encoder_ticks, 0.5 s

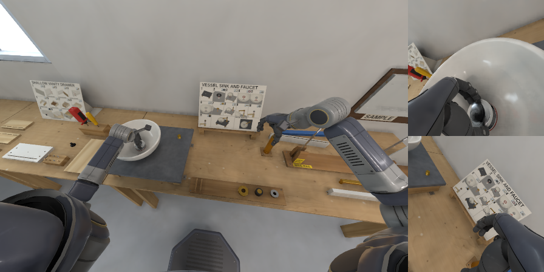R joints 57 69 -70 101 67 -76 8, 518 -208 1102, 0 0 -100, 88 48 0, 70, tips 15 4 125, 23 89 126, 6 89 125, -10 40 66, -21 39 60. L joints 70 46 -75 80 21 -64 41, 537 441 918, 0 0 -100, -83 -56 0, 46, tips 15 -15 124, 24 -75 125, 6 -76 124, -10 -43 56, -22 -42 51. Torso joints 682. Base. Camera 109 9 1539, 65 8 -76, 13 -99 0
2699,2838,1251,3198,2813,1186,2137,70,15,4,125,23,89,126,6,89,125,-10,40,66,-21,39,60,2843,2574,1199,2958,2289,1316,2511,46,15,-15,124,24,-75,125,6,-76,124,-10,-43,56,-22,-42,51,682,0,0,2048

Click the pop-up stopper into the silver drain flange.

2704,2838,1252,3206,2813,1185,2139,70,15,4,125,23,89,126,6,89,125,-10,40,66,-21,39,60,2848,2574,1201,2973,2289,1303,2511,32,16,-28,122,23,-69,125,6,-70,123,-10,-43,56,-21,-42,51,682,0,0,2048
